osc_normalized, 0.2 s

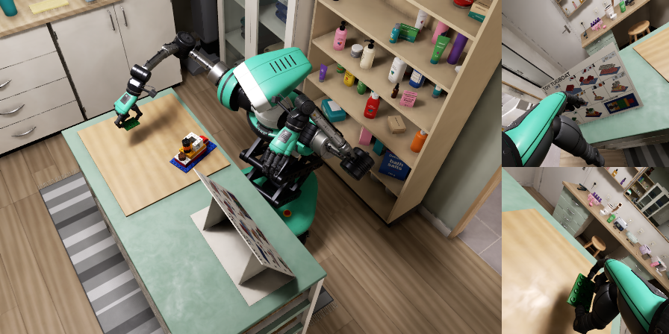R 559 -383 117, 0 -1 -100, 100 -9 0, 36, tips 16 12 112, 15 81 111, 6 45 63, -10 43 56, -22 41 52. L 420 275 275, 1 1 -100, -100 0 -1, 96, tips 15 12 123, 21 -106 124, 4 -106 125, -13 -107 122, -28 -104 102. Base. Camera 1204 820 1412, -48 -41 -78, -66 75 1

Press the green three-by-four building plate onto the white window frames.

[-0.049, 0.088, 0.185, -0.002, -0.003, 0.152, 0.56, 0.000, 0.000, 0.000, 0.000, 0.000, 0.000, 0.000, 0.000, 0.000, 0.000, 0.000, 0.000, 0.000, 0.000, 0.000, 0.000, 0.000, 0.000, 0.000, 0.000, 0.000, -1.00, 0.000, 0.000, 0.000, 0.000, 0.000, 0.000, 0.000, 0.000, 0.000, 0.000, 0.000, 0.000, 0.000, 0.000, 0.000, 0.000, 0.000, 0.000]
